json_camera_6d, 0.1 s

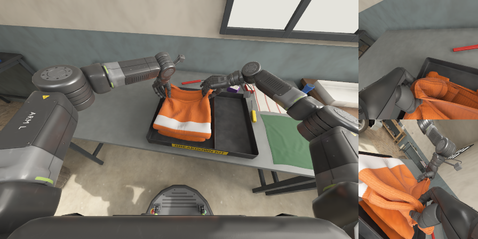R 150 -132 650, -31 38 87, -95 -19 -26, 7, tips 26 36 123, 22 60 127, 9 57 128, -12 48 119, -28 85 110. L -63 -144 670, 27 61 74, 66 44 -61, 8, tips 7 -28 123, 22 -49 125, 2 -52 128, -13 -47 122, -28 -49 109. Base. Head 0 50. Camera 561, 0 -60 -80
{"right": {"position": [0.150, -0.132, 0.650], "rotation": [-0.065, 0.908, -0.414, -0.948, -0.186, -0.260], "gripper": 0.007, "thumb": [0.026, 0.036, 0.123], "index": [0.022, 0.060, 0.127], "middle": [0.009, 0.057, 0.128], "ring": [-0.012, 0.048, 0.119], "little": [-0.028, 0.085, 0.110]}, "left": {"position": [-0.063, -0.144, 0.670], "rotation": [0.701, -0.653, 0.285, 0.660, 0.445, -0.605], "gripper": 0.008, "thumb": [0.007, -0.028, 0.123], "index": [0.022, -0.049, 0.125], "middle": [0.002, -0.052, 0.128], "ring": [-0.013, -0.047, 0.122], "little": [-0.028, -0.049, 0.109]}, "base": [0.000, 0.000, 0.000], "head": [0.002, 0.874]}

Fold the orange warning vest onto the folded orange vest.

{"right": {"position": [0.151, -0.128, 0.666], "rotation": [-0.074, 0.880, -0.470, -0.932, -0.229, -0.282], "gripper": 0.000, "thumb": [0.022, 0.078, 0.099], "index": [0.019, 0.028, 0.112], "middle": [0.005, 0.039, 0.118], "ring": [-0.011, 0.047, 0.119], "little": [-0.028, 0.085, 0.110]}, "left": {"position": [-0.061, -0.140, 0.685], "rotation": [0.700, -0.631, 0.335, 0.657, 0.384, -0.649], "gripper": 0.000, "thumb": [0.020, -0.073, 0.101], "index": [0.018, -0.023, 0.110], "middle": [0.006, -0.033, 0.117], "ring": [-0.013, -0.047, 0.122], "little": [-0.028, -0.049, 0.109]}, "base": [0.000, 0.000, 0.000], "head": [0.003, 0.874]}
